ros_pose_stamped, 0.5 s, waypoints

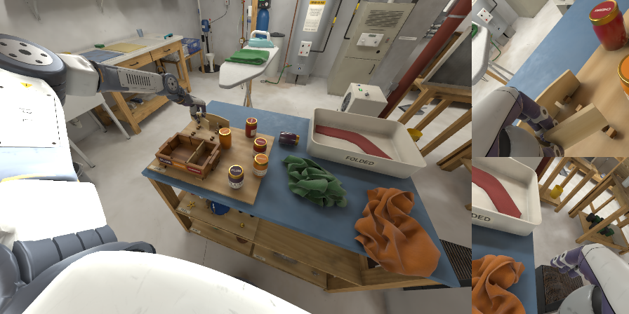R 459 -396 243, 0 0 -100, 88 -47 0, 96, tips 15 -12 123, 21 106 124, 4 106 125, -13 107 122, -28 104 102. L 653 417 111, 1 0 -100, -94 34 -1, 1, tips 15 -38 124, 24 -54 126, 7 -55 125, -10 -41 59, -21 -40 54. Camera 123 29 543, 63 24 -74, 36 -93 0
right_pose: {position: {x: 0.4592, y: -0.3963, z: 0.2433}, orientation: {x: -0.859, y: -0.512, z: -0.001, w: 0.001}}
right_gripper: {position: 0.0960}
right_thumb: {thumb_x: 0.0149, thumb_y: -0.0120, thumb_z: 0.1231}
right_index: {index_x: 0.0211, index_y: 0.1057, index_z: 0.1242}
right_middle: {middle_x: 0.0040, middle_y: 0.1063, middle_z: 0.1253}
right_ring: {ring_x: -0.0125, ring_y: 0.1067, ring_z: 0.1216}
right_little: {little_x: -0.0281, little_y: 0.1044, little_z: 0.1022}
left_pose: {position: {x: 0.6533, y: 0.4165, z: 0.1106}, orientation: {x: -0.574, y: 0.819, z: -0.002, w: 0.003}}
left_gripper: {position: 0.0014}
left_thumb: {thumb_x: 0.0151, thumb_y: -0.0379, thumb_z: 0.1244}
left_index: {index_x: 0.0238, index_y: -0.0540, index_z: 0.1259}
left_middle: {middle_x: 0.0068, middle_y: -0.0547, middle_z: 0.1250}
left_ring: {ring_x: -0.0101, ring_y: -0.0408, ring_z: 0.0588}
left_little: {little_x: -0.0215, little_y: -0.0402, little_z: 0.0535}

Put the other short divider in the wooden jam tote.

right_pose: {position: {x: 0.4596, y: -0.3966, z: 0.2428}, orientation: {x: -0.858, y: -0.513, z: 0.000, w: 0.001}}
left_pose: {position: {x: 0.5765, y: 0.4186, z: 0.1248}, orientation: {x: -0.261, y: 0.965, z: -0.008, w: -0.001}}
left_gripper: {position: 0.0006}
left_thumb: {thumb_x: 0.0163, thumb_y: -0.0491, thumb_z: 0.1205}
left_index: {index_x: 0.0223, index_y: -0.0471, index_z: 0.1237}
left_middle: {middle_x: 0.0060, middle_y: -0.0503, middle_z: 0.1230}
left_ring: {ring_x: -0.0100, ring_y: -0.0420, ring_z: 0.0566}
left_little: {little_x: -0.0213, little_y: -0.0409, little_z: 0.0519}
